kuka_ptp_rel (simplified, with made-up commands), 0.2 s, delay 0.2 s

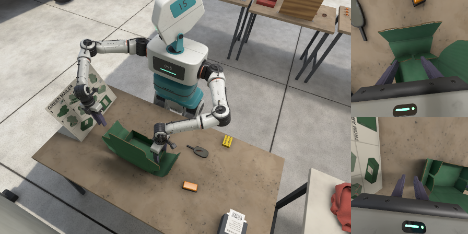R joints 101 51 -109 89 108 -73 30, 505 -256 135, -1 23 -97, -5 97 23, 30. L joints 95 31 -108 90 94 -74 -32, 495 149 87, 1 0 -100, 100 0 1, 80. Torso joints 361. Base. Camera 981 451 1220, -55 -25 -80, -47 88 4

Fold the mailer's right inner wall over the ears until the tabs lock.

R: PTP_REL {A1 0.77, A2 -3.31, A3 -0.16, A4 0.62, A5 0.07, A6 0.50, A7 4.05}
R: GRIP(39.5)
L: PTP_REL {A1 0.24, A2 0.10, A3 0.11, A4 0.10, A5 0.19, A6 -0.23, A7 -0.05}
L: GRIP(79.9)
SET_torso({t1 -2.5})
